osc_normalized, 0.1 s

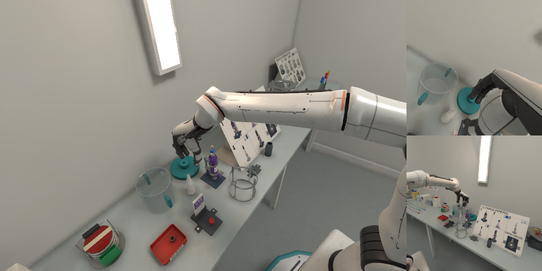R 636 227 208, -1 -1 -100, 99 15 -1, 51, tips 21 29 177, 33 101 179, 9 101 178, -14 57 94, -30 56 84. Base. Camera 159 446 702, 68 -42 -60, -57 -81 -9

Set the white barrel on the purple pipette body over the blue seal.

[0.004, 0.039, -0.092, -0.001, -0.001, -0.005, 0.25, 0.000, 0.000, 0.000, 0.000, -0.011, -0.003, 0.000, -0.013, -0.003, 0.000, 0.000, 0.000, 0.000, 0.000, 0.000, 0.000, 0.000, 0.000]
